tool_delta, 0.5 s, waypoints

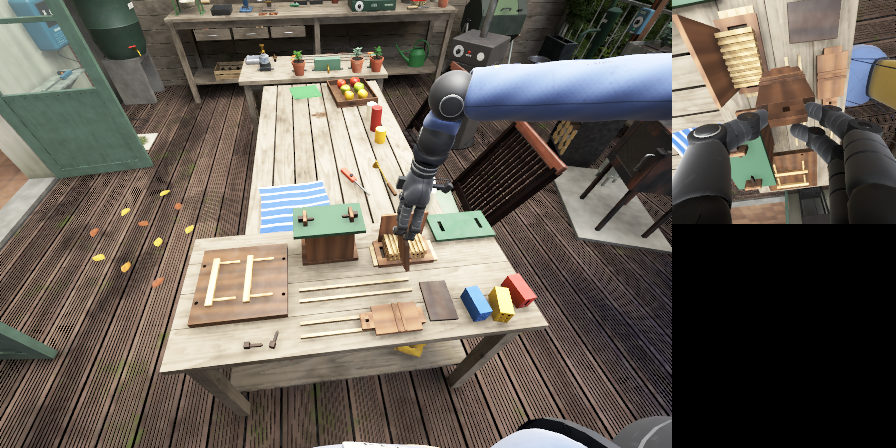R 181 601 555, -12 99 -3, -9 -4 -99, 35, tips 0 -30 177, 15 35 179, -15 20 175. Base. Camera 866, 0 73 68, 100 0 0

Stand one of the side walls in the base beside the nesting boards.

R446451530495484499485t500511497i500481495m500500500 B500500500
